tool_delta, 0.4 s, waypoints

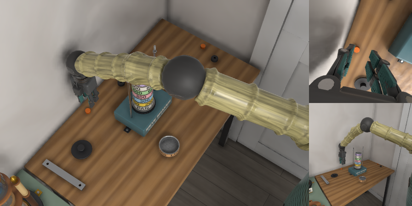R -256 1355 839, 1 100 1, 88 0 -48, 38. Camera 1458, 0 86 52, 100 0 0

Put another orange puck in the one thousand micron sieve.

R488489553501500510499
